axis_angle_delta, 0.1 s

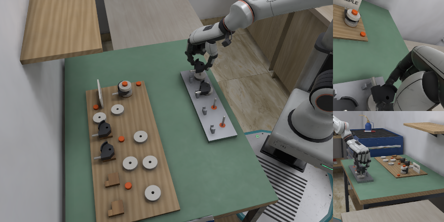R 92 -478 95, -1 1 -100, 7 -100 -1, 23, tips 22 36 176, 21 97 178, 9 64 89, -14 60 80, -31 59 73. Base. Camera 889 -112 827, -53 -36 -77, -55 84 -1

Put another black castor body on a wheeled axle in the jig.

position: -0.1 -0.2 -0.5; rotation: -0.87 -0.50 0.03 0.2; gripper: 0.8; thumb: 0.1 1.8 -0.4; index: 0.2 -1.9 -0.5; middle: 0.0 0.0 0.0; ring: 0.0 0.0 0.0; little: 0.1 0.0 0.0
base: 0.0 0.0 0.0
